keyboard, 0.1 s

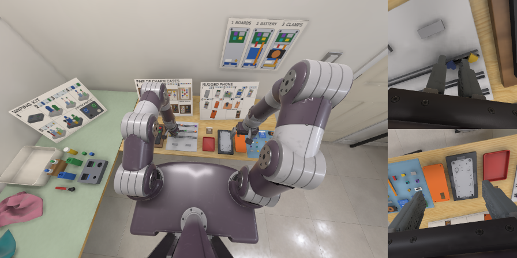R 264 659 312, 0 100 0, -100 0 6, 94. L -148 866 425, 0 100 1, -80 0 60, 23. Base. Camera 1709, 0 88 48, 100 0 0

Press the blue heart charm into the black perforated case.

-
